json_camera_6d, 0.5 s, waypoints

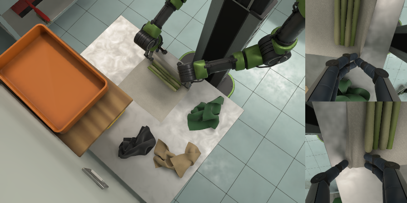R 7 -257 1437, -1 31 95, -66 71 -24, 36, tips 0 -27 145, 12 26 147, -12 27 147. L 180 -92 1352, -5 35 94, 66 -70 29, 0, tips 0 5 145, 12 -5 147, -12 -4 147. Base. Camera 2141, 0 -28 -96
{"right": {"position": [0.007, -0.257, 1.437], "rotation": [0.753, 0.629, -0.192, -0.658, 0.714, -0.241], "gripper": 0.036, "thumb": [0.000, -0.027, 0.145], "index": [0.012, 0.026, 0.147], "middle": [-0.012, 0.027, 0.147]}, "left": {"position": [0.180, -0.092, 1.352], "rotation": [-0.753, -0.629, 0.194, 0.657, -0.696, 0.291], "gripper": 0.000, "thumb": [0.000, 0.005, 0.145], "index": [0.012, -0.005, 0.147], "middle": [-0.012, -0.004, 0.147]}, "base": [0.000, 0.000, 0.000]}

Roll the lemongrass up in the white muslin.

{"right": {"position": [0.006, -0.256, 1.438], "rotation": [0.753, 0.629, -0.193, -0.658, 0.711, -0.248], "gripper": 0.026, "thumb": [0.000, -0.023, 0.146], "index": [0.012, 0.020, 0.147], "middle": [-0.012, 0.021, 0.147]}, "left": {"position": [0.180, -0.092, 1.352], "rotation": [-0.753, -0.629, 0.195, 0.657, -0.696, 0.291], "gripper": 0.000, "thumb": [0.000, -0.020, 0.130], "index": [0.012, 0.016, 0.136], "middle": [-0.012, 0.016, 0.135]}, "base": [0.000, 0.000, 0.000]}
